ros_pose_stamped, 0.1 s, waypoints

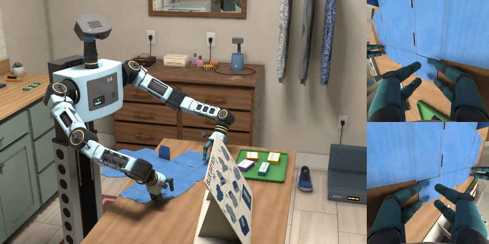R 601 -173 885, -3 67 -74, -2 74 67, 24, tips 18 -20 131, 19 21 131, -19 21 131, -19 -20 131. L 588 179 886, 2 -67 -74, -3 74 -67, 25, tips 19 20 131, 19 -21 131, -19 -21 131, -19 20 131. Base. Camera 1652 -1515 1842, -54 76 -36, 82 58 -1
right_pose: {position: {x: 0.6010, y: -0.1733, z: 0.8850}, orientation: {x: 0.016, y: -0.933, z: -0.360, w: 0.008}}
right_gripper: {position: 0.0239}
right_thumb: {thumb_x: 0.0184, thumb_y: -0.0195, thumb_z: 0.1309}
right_index: {index_x: 0.0186, index_y: 0.0206, index_z: 0.1308}
right_middle: {middle_x: -0.0186, middle_y: 0.0205, middle_z: 0.1308}
right_ring: {ring_x: -0.0186, ring_y: -0.0196, ring_z: 0.1306}
left_pose: {position: {x: 0.5883, y: 0.1795, z: 0.8857}, orientation: {x: -0.016, y: 0.934, z: -0.357, w: 0.005}}
left_gripper: {position: 0.0248}
left_thumb: {thumb_x: 0.0186, thumb_y: 0.0204, thumb_z: 0.1309}
left_index: {index_x: 0.0186, index_y: -0.0206, index_z: 0.1311}
left_middle: {middle_x: -0.0186, middle_y: -0.0206, middle_z: 0.1311}
left_ring: {ring_x: -0.0186, ring_y: 0.0204, ring_z: 0.1308}
base: {forward: 0.0000, left: 0.0000, turn_left: 0.000}

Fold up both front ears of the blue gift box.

right_pose: {position: {x: 0.6003, y: -0.1690, z: 0.8828}, orientation: {x: 0.012, y: -0.934, z: -0.357, w: 0.007}}
right_gripper: {position: 0.0259}
right_thumb: {thumb_x: 0.0189, thumb_y: -0.0217, thumb_z: 0.1315}
right_index: {index_x: 0.0186, index_y: 0.0207, index_z: 0.1306}
right_middle: {middle_x: -0.0186, middle_y: 0.0207, middle_z: 0.1306}
right_ring: {ring_x: -0.0186, ring_y: -0.0210, ring_z: 0.1309}
left_pose: {position: {x: 0.5894, y: 0.1759, z: 0.8844}, orientation: {x: -0.011, y: 0.934, z: -0.356, w: 0.007}}
left_gripper: {position: 0.0246}
left_thumb: {thumb_x: 0.0185, thumb_y: 0.0212, thumb_z: 0.1306}
left_index: {index_x: 0.0186, index_y: -0.0204, index_z: 0.1306}
left_middle: {middle_x: -0.0186, middle_y: -0.0204, middle_z: 0.1306}
left_ring: {ring_x: -0.0186, ring_y: 0.0215, ring_z: 0.1307}
base: {forward: 0.0003, left: -0.0005, turn_left: 0.001}
